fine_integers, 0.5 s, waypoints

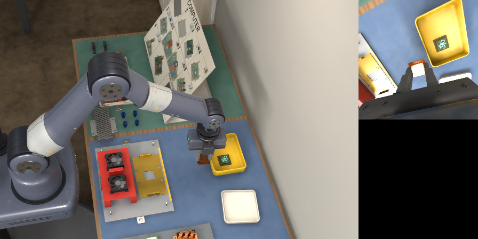R 573 -21 900, 0 0 -100, 99 -11 0, 29. Base. Camera 236 -845 2269, 17 57 -80, 98 -21 6
57313,-2063,89971,23389,20943,9,2883,0,0,0

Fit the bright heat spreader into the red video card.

47857,15141,89989,22898,21517,8,1884,-4,-4,1
